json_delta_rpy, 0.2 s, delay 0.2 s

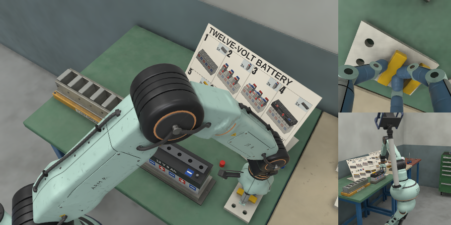R 386 -317 27, 0 -1 -100, 100 1 0, 11, tips 0 -19 146, 6 9 142, -6 8 142. Base. Camera -59 -336 938, 49 34 -80, 57 -82 1

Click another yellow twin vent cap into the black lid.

{"arm": {"position": {"x": 0.0, "y": 0.3, "z": 6.1}, "rotation": {"roll": 0.1, "pitch": 0.4, "yaw": -0.3}, "grip": 0.00, "middle": {"middle_x": -1.0, "middle_y": -1.5, "middle_z": 0.6}}}
